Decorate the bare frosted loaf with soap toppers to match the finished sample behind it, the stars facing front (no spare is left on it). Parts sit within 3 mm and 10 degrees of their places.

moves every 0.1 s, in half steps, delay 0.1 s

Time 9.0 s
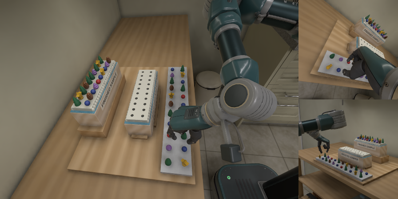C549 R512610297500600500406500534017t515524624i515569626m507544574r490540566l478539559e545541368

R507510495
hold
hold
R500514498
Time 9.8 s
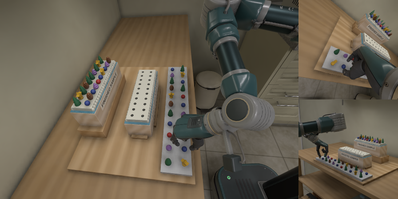C549 R513618296500600500406500534017t515524624i515569626m507544574r490540566l478539559e544546367

R502512498i500494500
R501502496500500502500t500505500i501494500
R501500496t500504500i501494500
R502500498t500501500i501494500
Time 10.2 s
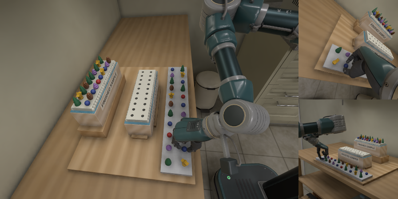C549 R513621296500600500406500534007t515531625i516562626m507544574r490540566l478539559e543547366

Rt500498500i501494500
Rt500504499i500496499m500500499
Rt501510497i501493497m500500497r500500498l501500498
Rt501515496i501491496r500500497
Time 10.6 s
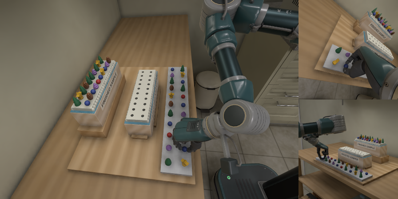C549 R513621296500600500406500534006t515530625i516558626m507544574r490540566l478539559e543547366

R502498498t501513496i502490496m500500497l501501497
R502486498i502489496m500500497r500500497
R500470498t501512497m500500497r500500497l501500498e504478501
R494450503m500500497r500500497l500500498
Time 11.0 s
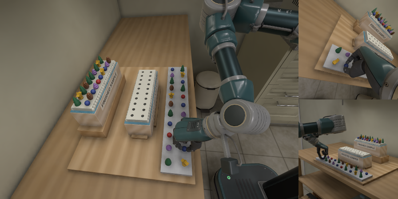C549 R513619296500600500406500534003t515533624i516558625m507544570r490540562l479540556e544545367

R484434510500502500500
R466428524500504500500m500500497r500500497l500500498
R446426537500504500500
R431434547500504500500m500500497r500501497l500501498
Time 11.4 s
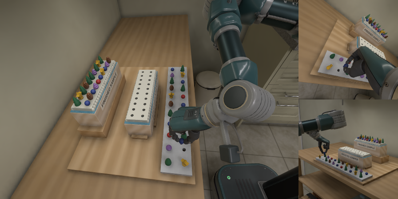C549 R507606300500600500407500535003t515533624i516558625m507544567r490540559l479540554e548538371

R424442552500504500500
R420454553502504500500m500500497l500501498
R420464553502504500500m500501498r499501499l500501499
R431482545
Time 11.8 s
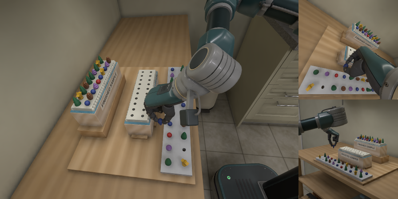C549 R490595311500600500408500538004t515533624i516558625m507544564r490541557l478541551e552535375

R447498535500504502500
R471512520r500502499
R491516507
hold
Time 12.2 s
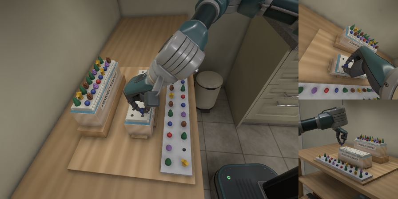C549 R480595318500600500408500540004t515533624i516558625m507545563r490542556l478542551e552537376

hold
R502500498
hold
hold
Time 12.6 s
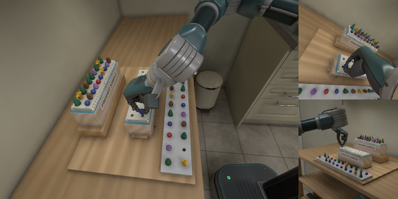C549 R480596318500600500408500540004t515533624i516558625m507545563r490543556l478542551e552537376

hold
R502502498
R502506498
R502512498
R500516498
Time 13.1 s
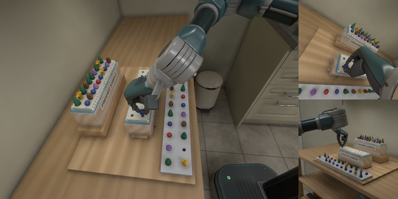C549 R480598318500600500408500540004t515533624i516558625m507545563r490543556l478542551e552538376

R500516498
R502514498
hold
R502504498
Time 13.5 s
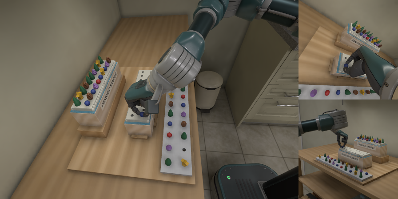C549 R480601318500600500408500540004t515533624i516558625m507545563r490543556l478542551e551539376

hold
hold
R505500497t502509497i501492497
Rt500503499i500497499
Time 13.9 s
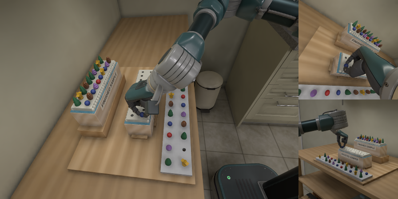C549 R480601318500600500408500540004t515533624i516558625m507545563r490543556l478542551e551539376

Rt500499500i500501500
R502498498t500498500i500501500
R502492498t500498500i500502500
R505486497t500498500i500502500
